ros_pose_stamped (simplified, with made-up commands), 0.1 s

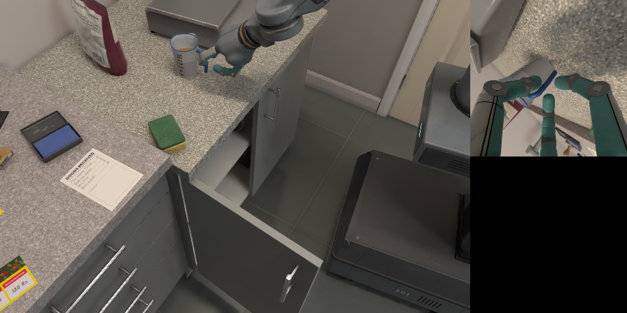R 701 177 833, 66 -12 -74, -21 92 -34, 21, tips 0 -19 145, 16 9 144, -16 10 144. Camera 358 863 1467, 23 -55 -80, -92 -38 0
pose: {position: {x: 0.7007, y: 0.1773, z: 0.8333}, orientation: {x: -0.158, y: 0.920, z: -0.125, w: 0.335}}
gripper: {position: 0.0214}
thumb: {thumb_x: 0.0000, thumb_y: -0.0193, thumb_z: 0.1447}
index: {index_x: 0.0155, index_y: 0.0090, index_z: 0.1441}
middle: {middle_x: -0.0163, middle_y: 0.0096, middle_z: 0.1440}

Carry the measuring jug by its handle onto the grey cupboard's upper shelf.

pose: {position: {x: 0.7139, y: 0.1752, z: 0.8191}, orientation: {x: -0.158, y: 0.920, z: -0.125, w: 0.336}}
gripper: {position: 0.0305}
thumb: {thumb_x: 0.0000, thumb_y: -0.0230, thumb_z: 0.1462}
index: {index_x: 0.0203, index_y: 0.0113, index_z: 0.1466}
middle: {middle_x: -0.0206, middle_y: 0.0113, middle_z: 0.1465}
